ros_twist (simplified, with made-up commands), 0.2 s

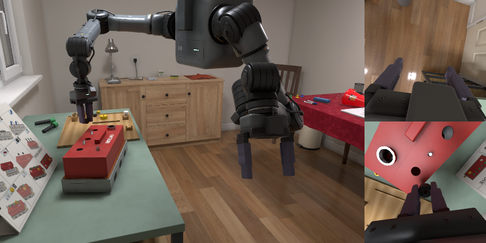R 477 -164 170, 0 0 -100, 90 43 0, 25. L 221 596 227, 16 42 -90, 98 -19 9, 94. Base. Camera 634 980 511, -45 -84 -31, -88 47 1

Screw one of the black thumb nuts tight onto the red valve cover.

right_twist: {linear: {x: 0.046, y: 0.208, z: 0.035}, angular: {x: -0.02, y: 0.01, z: 0.71}}
right_gripper: {position: 0.019}
left_twist: {linear: {x: 0.000, y: 0.000, z: 0.000}, angular: {x: 0.00, y: 0.00, z: 0.00}}
left_gripper: {position: 0.094}
cmd_vel: {linear: {x: 0.000, y: 0.000}, angular: {z: 0.00}}
